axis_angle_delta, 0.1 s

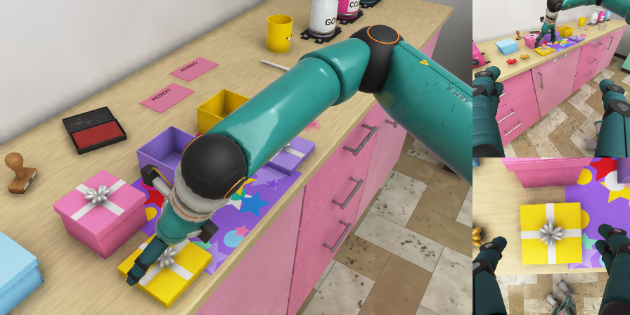R 522 -437 65, 30 -30 -90, -70 -71 1, 121, tips 0 -70 146, 12 69 147, -12 69 147. L 427 103 223, 9 -96 -26, -99 -7 -7, 126, tips 0 75 145, 12 -74 147, -12 -74 147. Camera 482 -20 584, -12 -75 -65, -99 16 0

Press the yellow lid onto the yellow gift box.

right position: 0.5 -0.5 -1.3; rotation: 0.74 0.67 0.00 7.2; thumb: 0.0 0.0 0.0; index: 0.0 0.0 0.0; middle: 0.0 0.0 0.0
left position: 0.0 0.0 0.0
